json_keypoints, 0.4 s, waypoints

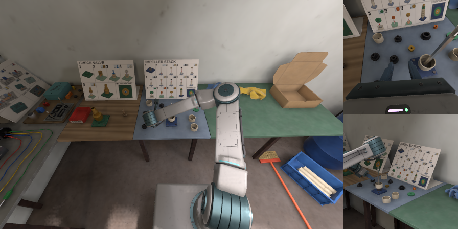R 582 242 885, 72 -6 -69, -9 -100 0, 40. Camera 3 151 1525, 67 1 -74, 1 -100 0
{"arm": {"points": [495.2, 249.4, 967.3, 584.5, 272.2, 884.7, 579.2, 211.9, 884.5]}}

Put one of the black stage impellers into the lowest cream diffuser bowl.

{"arm": {"points": [536.0, 299.5, 946.9, 628.6, 303.3, 864.9, 611.0, 245.4, 864.7]}}
